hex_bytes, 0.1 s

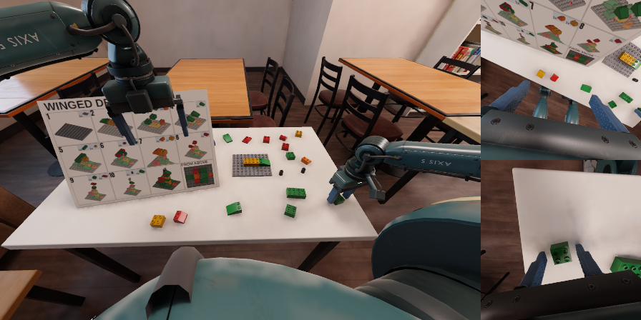R 335 483 323, 0 100 -1, -95 -1 -30, 54. L -193 227 326, 0 100 0, 96 0 28, 110. Base. Head -16 44. Camera 504, 0 69 72, 100 0 0

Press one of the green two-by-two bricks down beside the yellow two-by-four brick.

7FF7FA80780080080082A800800800800800800000800800800800800
